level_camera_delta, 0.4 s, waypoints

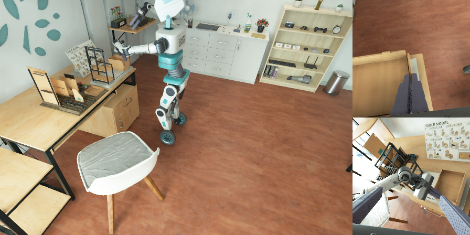R -422 610 2154, -59 66 -47, -5 55 84, 128. L -527 962 2147, 16 86 48, 95 0 -32, 4. Base. Camera 1840, 3 64 77, 100 -4 0

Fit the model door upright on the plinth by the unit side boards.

L499509500500500500496 B500500500
